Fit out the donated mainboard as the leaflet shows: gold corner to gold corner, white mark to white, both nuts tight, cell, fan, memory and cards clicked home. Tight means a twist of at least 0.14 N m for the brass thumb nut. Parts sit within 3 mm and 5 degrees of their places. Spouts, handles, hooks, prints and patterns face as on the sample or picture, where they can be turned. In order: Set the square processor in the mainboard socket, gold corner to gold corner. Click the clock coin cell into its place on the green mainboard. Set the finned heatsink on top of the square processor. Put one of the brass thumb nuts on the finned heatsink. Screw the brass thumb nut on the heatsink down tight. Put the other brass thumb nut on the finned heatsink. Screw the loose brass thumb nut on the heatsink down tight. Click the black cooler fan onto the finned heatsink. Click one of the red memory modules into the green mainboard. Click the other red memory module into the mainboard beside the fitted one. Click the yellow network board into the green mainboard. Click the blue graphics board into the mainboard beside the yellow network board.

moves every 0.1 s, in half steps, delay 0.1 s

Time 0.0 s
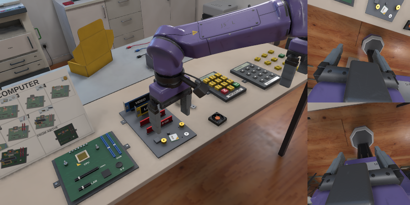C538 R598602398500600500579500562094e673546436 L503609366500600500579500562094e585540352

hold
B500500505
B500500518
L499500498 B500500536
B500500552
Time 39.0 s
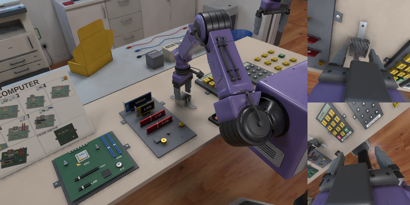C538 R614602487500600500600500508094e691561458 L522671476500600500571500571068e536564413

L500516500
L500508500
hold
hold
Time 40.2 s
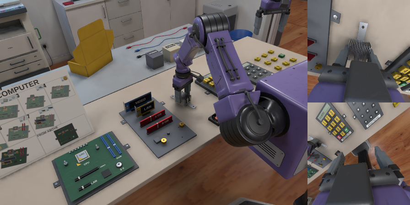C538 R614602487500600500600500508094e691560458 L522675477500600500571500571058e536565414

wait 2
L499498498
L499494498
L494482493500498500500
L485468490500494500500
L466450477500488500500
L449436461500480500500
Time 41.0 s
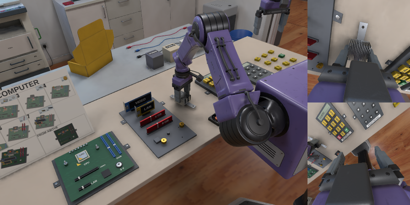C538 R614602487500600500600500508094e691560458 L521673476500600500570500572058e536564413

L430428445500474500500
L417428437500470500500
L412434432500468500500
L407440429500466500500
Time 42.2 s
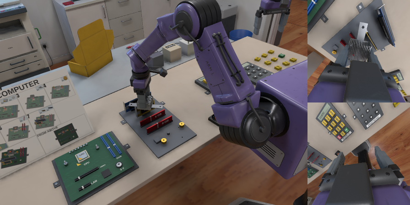C538 R614602487500600500600500508094e691560458 L479651444500600500522500597058e521548390

L396512420500462500500
L396514420501462502500
L396516420499462502500
L396516420499462502500
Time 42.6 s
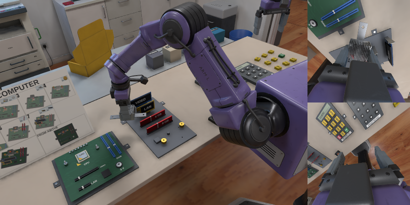C538 R614602487500600500600500508094e691560458 L458653428501600501497499600058e512550386

L398518419498462501500
L396518422500462500500
L396518422500462500500
L396518422501462502500
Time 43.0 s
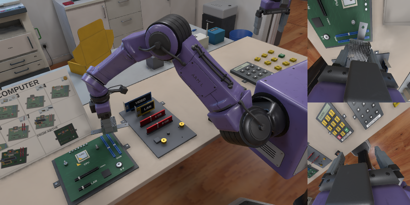C538 R614602487500600500600500508094e691560458 L440657415501600500474500597058e503556383

L401518423501464502500
L406520427501466502500
L425520441501472502500
L444522456499478502500
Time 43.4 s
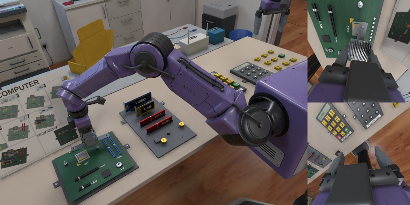C538 R614602487500600500600500508094e691560458 L423660402501600501454500589058e493565379

L468516476
L485510490
L496502499500498500500
hold
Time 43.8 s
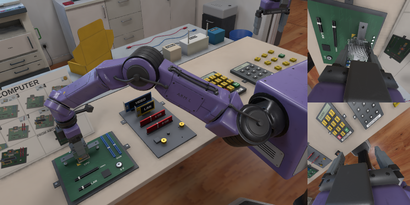C538 R613602487500600500600500508094e691560458 L415664396500600500445500584058e488571377

hold
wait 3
L502496499
hold
L502496499
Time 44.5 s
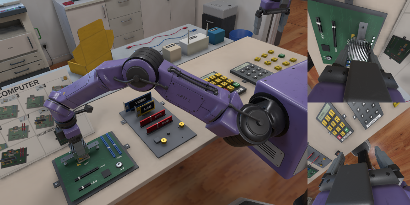C538 R614602487500600500600500508094e691560458 L415664396500600500445500583058e488572377

L502496499
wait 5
L500498500
L500502500
L502506499
L502512499
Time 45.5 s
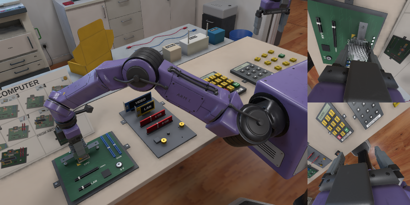C538 R614602487500600500600500508094e691560458 L415664396500600500445500583058e488572377

L502512499
L500510500
hold
hold
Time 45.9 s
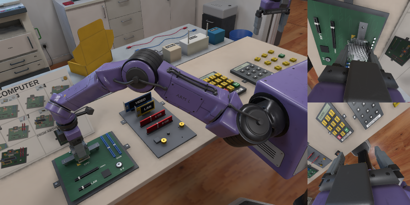C538 R614602487500600500600500508094e691560458 L415667396500600500445500583058e487573377

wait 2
L502500499
L502506499
L502512499
L500512500
